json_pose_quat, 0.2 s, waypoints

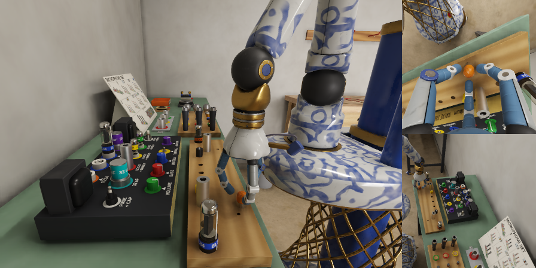R 324 202 61, -1 -1 -100, 82 57 -1, 34, tips 0 -25 147, 21 12 147, -21 12 147. Base. Camera 435 577 318, -5 -95 -32, -100 5 1
{"arm": {"position": [0.324, 0.202, 0.061], "rotation": [0.002, -0.463, -0.886, 0.005], "gripper": 0.034, "thumb": [0.000, -0.025, 0.147], "index": [0.021, 0.012, 0.147], "middle": [-0.021, 0.012, 0.147]}, "base": [0.000, 0.000, 0.000]}

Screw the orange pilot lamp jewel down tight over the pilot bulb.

{"arm": {"position": [0.324, 0.203, 0.051], "rotation": [0.002, -0.463, -0.886, 0.004], "index": [0.022, 0.012, 0.147]}}
